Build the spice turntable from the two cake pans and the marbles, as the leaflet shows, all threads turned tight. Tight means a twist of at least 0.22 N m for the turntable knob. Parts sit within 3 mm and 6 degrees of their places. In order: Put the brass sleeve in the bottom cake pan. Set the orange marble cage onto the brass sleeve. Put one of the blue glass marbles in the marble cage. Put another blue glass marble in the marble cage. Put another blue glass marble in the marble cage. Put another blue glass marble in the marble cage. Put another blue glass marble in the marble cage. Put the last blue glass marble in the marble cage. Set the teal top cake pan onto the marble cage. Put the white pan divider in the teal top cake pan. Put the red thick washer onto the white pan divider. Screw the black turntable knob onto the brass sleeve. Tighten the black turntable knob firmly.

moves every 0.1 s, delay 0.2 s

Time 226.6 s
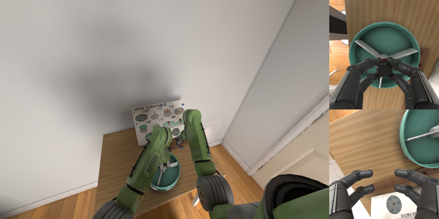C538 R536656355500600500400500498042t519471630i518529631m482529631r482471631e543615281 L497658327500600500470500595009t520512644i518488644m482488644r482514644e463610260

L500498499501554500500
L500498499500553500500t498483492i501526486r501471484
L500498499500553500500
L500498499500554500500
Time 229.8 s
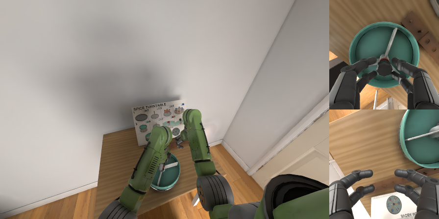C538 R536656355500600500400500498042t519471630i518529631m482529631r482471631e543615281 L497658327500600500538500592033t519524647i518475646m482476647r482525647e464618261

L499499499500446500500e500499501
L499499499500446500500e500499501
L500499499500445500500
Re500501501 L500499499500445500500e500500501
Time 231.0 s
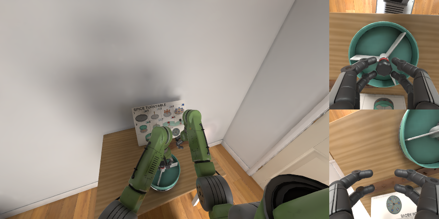C538 R536657355500600500400500497042t519471630i518529631m482529631r482471631e543617281 L497658328500600500409500459033t519524647i518475646m482476647r482525647e464618261

L499499499501445500500t500492500i500508500m500508500r500492500e500501501
L499499499501448500500t500488500i500512500m500512500r500488500
L500499498500466500500t500497499i500504499m500504499r500496499
L499500499500486500500t500488496i500517494m500517494r500483494
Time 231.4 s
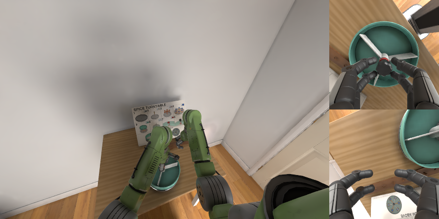C538 R536657355500600500400500497042t519471630i518529631m482529631r482471631e543617281 L497658327500600500466500406028t519521647i518478647m482478647r482522647e464618261

Lt500479489i500529485m500530484r500471485
Lt500479490i500530485m500531484r500470484
Lt499483492i500525487m500526487r500474487
L500498499500503500500
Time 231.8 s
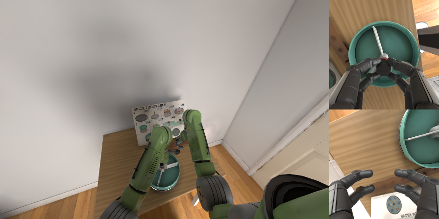C538 R536657355500600500400500498042t519471630i518529631m482529631r482471631e543617281 L497658327500600500496500400010t519513645i518487645m482486645r482514645e464619262

L500499499500520500500
L500499499500541499500r500474486
L500500498500553499500
L500500498500555500500t499481491i500528485m500528485r500470484
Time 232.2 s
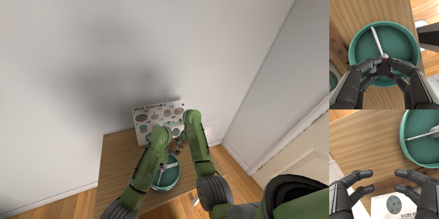C538 R536657355500600500400500498042t519471630i518529631m482529631r482471631e543617281 L497658327500600500485500401009t519512645i518487645m482487645r482514645e464619262

L500501499500555500500t499479489i500531482m500532482r500467481
L500501499500555500500t499477486i500535478m500535478r500464477
L499502498500555500500t499477487i500534479m500534479r500464478
L500502499500555500500m500533480r500465478
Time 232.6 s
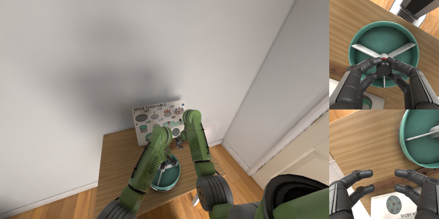C538 R536657355500600500400500497042t519471630i518529631m482529631r482471631e543617281 L497658327500600500420500440008t519512645i518488645m482487645r482513645e464615261

L500502499500555500500m500534479e499499500
L499503499500556500500
Re500499501 L500503499500556500500e500504500
L500504499500555500500
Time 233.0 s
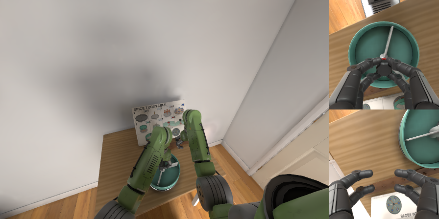C538 R536657355500600500400500498042t519471630i518529631m482529631r482471631e543616282 L497658328500600500401500516008t520511645i518488645m482488645r482513645e463612260

Re500499500 L500504499500555500500e500503500
Re500498500 L500505499500555500500e500504501
L500505499500555500500e500504500
L500506499500556501500e500502500
